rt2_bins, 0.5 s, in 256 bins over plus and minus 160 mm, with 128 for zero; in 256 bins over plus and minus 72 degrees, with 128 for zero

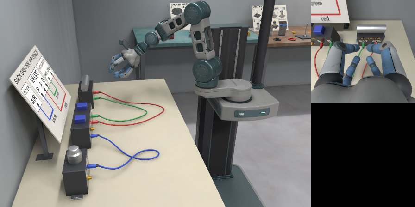R -120 -613 191, 1 -78 -63, -71 44 -55, 34, tips 0 -26 157, 26 0 157, 0 27 157, -27 0 158. Base. Camera 1375 -604 747, -88 12 -45, 14 99 0

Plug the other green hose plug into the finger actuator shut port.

1 128 128 128 128 128 128 201 128 128 128 128 128 128 128 128 128 128 128 128 128 128 128
